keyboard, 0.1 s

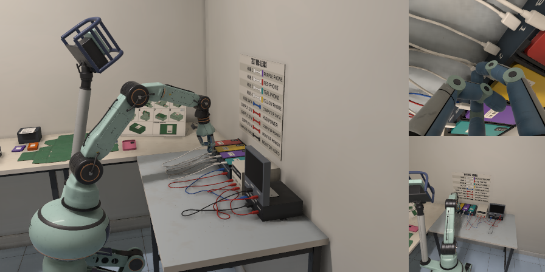R 7 637 1788, 13 99 4, 96 -13 24, 12, tips 0 28 101, 6 3 145, -6 4 145. Base. Camera 710, -1 30 95, 100 2 0

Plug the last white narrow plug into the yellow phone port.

> z3
